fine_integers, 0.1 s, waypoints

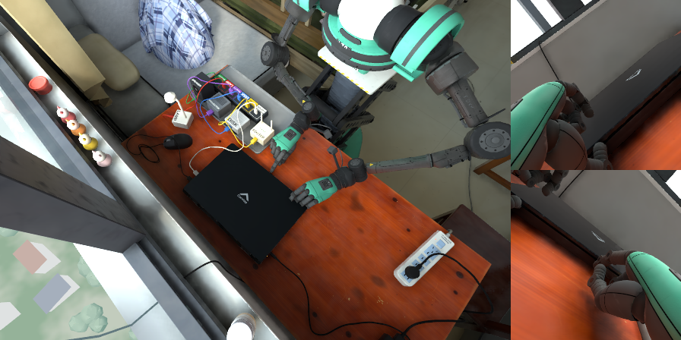R 486 92 -8, 49 6 -87, 86 11 49, 0, tips 33 78 95, 28 105 123, 5 40 64, -10 38 59, -22 37 55. L 548 251 28, 62 -17 -77, -74 20 -64, 22, tips 16 -21 106, 16 -73 108, 6 -44 74, -10 -40 66, -22 -39 60. Base. Camera 805 384 878, -24 -33 -91, -77 64 -3
48586,9165,-820,18205,20592,5404,0,3324,7829,9476,2815,10520,12290,533,4032,6389,-962,3759,5895,-2194,3733,5452,54780,25104,2830,-15864,20799,-7539,2223,1645,-2107,10648,1647,-7291,10781,613,-4370,7403,-967,-4007,6606,-2162,-3917,5966,0,0,0

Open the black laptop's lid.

48623,9058,-648,18093,20519,5390,0,3316,7802,9468,2866,10965,12158,536,4033,6380,-970,3763,5888,-2143,3716,5444,54859,25090,2740,-15946,20641,-7436,2238,1565,-2015,10722,1612,-7299,10782,615,-4348,7410,-973,-4024,6629,-2111,-3912,5985,-33,51,-2
